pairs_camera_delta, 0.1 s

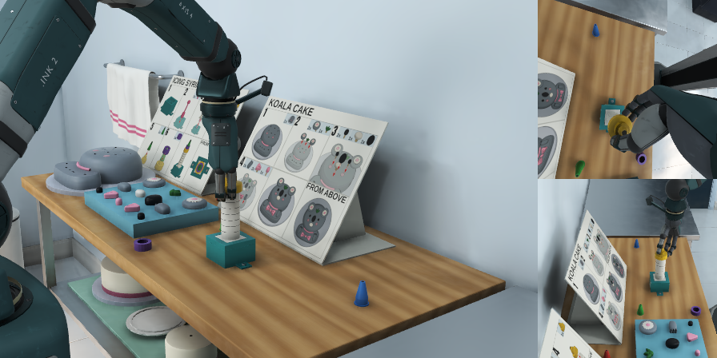R -74 6 1203, 2 61 79, -4 79 -61, 40, tips 16 18 124, 21 74 125, 4 73 125. Base. Camera 1285, 1 -96 -27

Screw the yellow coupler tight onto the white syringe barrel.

position x=+4 y=+1 z=+2 rotation rx=+0.2 ry=-26.0 rz=-7.2 grip=+7 thumb thumb_x=+0 thumb_y=-4 thumb_z=+0 index index_x=+0 index_y=+4 index_z=+0 middle middle_x=+0 middle_y=+5 middle_z=+0 | base forward=+0 left=+0 turn_left=+0.0
